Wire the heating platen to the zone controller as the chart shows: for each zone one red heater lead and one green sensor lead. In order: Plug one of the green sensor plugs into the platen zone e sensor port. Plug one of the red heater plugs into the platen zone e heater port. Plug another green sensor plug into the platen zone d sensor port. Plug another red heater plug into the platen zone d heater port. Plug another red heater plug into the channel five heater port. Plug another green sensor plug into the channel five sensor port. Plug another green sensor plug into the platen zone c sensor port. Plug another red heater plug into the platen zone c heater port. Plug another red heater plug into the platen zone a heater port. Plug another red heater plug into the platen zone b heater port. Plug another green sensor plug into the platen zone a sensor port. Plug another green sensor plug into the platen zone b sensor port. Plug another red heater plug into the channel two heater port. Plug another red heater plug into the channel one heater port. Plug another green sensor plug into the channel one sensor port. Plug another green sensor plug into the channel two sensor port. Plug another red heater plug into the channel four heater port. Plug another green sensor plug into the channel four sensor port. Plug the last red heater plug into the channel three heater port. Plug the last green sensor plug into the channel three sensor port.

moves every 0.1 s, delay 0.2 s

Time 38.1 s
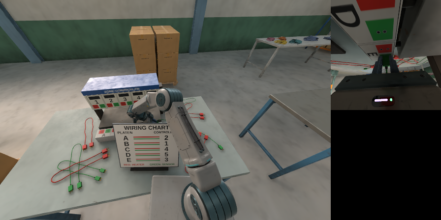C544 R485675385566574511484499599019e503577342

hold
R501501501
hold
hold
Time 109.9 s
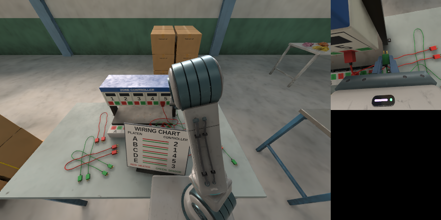C544 R517638391499587550600503496019e513531294

R480496498508499498500
R491501509
R497504516
R500504515
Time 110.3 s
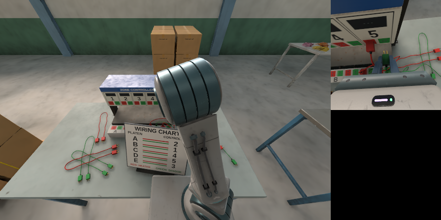C544 R507635390500581559600500499019e507530289

R501502509
R500500503
hold
hold
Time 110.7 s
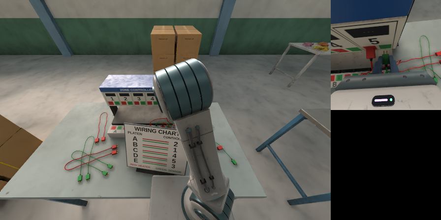C544 R507637394500581559600500499019e507532293

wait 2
R501500501
R502499503501500500500
R501498505
R500499505
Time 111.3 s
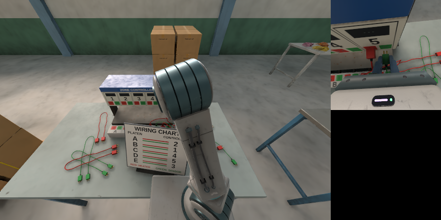C544 R507637394500581559600500499019e507532293

R500500505
R500500505
R500500505
R500500505
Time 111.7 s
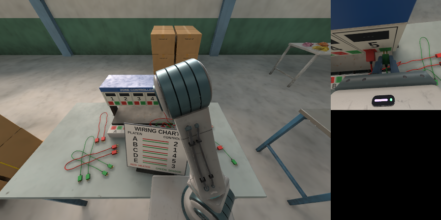C545 R507636397500581559600500499019e507533294

R500499506
R500499508501500500500
R500499509
R500499509
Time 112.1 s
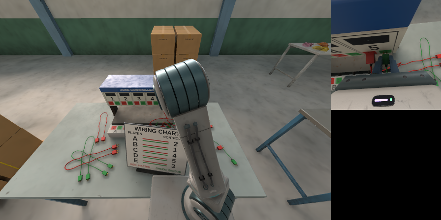C544 R507636398500581559600500499019e506533296

R500499510
R500499511
R500499511
R500499511
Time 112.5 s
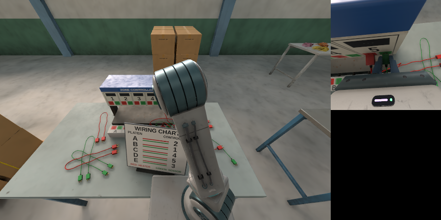C544 R507636400501581558600500499019e506534298

R500499513
R500499515
R500499517
R500499519
